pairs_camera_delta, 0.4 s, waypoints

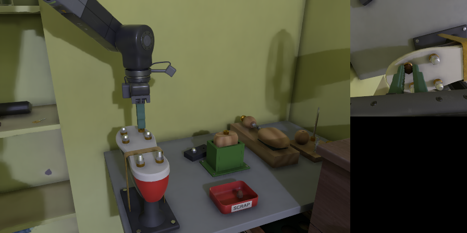R -95 17 757, 1 94 35, 19 34 -92, 14. Camera 479, -1 -94 -35

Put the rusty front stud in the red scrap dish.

position x=+38 y=-15 z=-24 rotation rx=+0.4 ry=+25.9 rz=+9.5 grip=-8
